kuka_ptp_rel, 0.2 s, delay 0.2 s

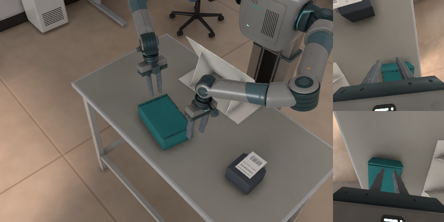R joints 95 44 -108 104 -88 64 -16, 608 -204 129, 5 18 -98, -96 26 0, 32. L joints 90 25 -103 94 -97 74 -29, 651 84 119, 12 -2 -99, 98 -19 12, 57. Torso joints 763. Base. Camera 1396 642 1285, -48 -47 -75, -71 71 1

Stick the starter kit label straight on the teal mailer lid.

R: PTP_REL {A1 -0.93, A2 1.23, A3 1.17, A4 -0.96, A5 1.72, A6 -1.20, A7 -3.17}
R: GRIP(26.8)
L: PTP_REL {A1 -0.31, A2 6.99, A3 -1.02, A4 8.72, A5 -7.83, A6 -0.71, A7 4.46}
